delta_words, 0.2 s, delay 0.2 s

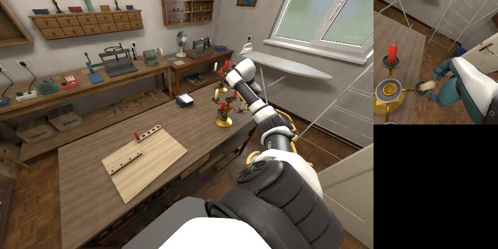R 355 435 637, -4 100 4, 95 3 32, 34, tips 15 22 124, 24 71 126, 6 71 125, -10 40 66, -21 39 59. Base. Head -37 46. Camera 696, 0 72 69, 100 0 0

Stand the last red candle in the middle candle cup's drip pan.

R left 97 up 26 near 7 ccw 20 open 1t500500500i500500500m500500500r500500500l500500499 B500500500 E500500
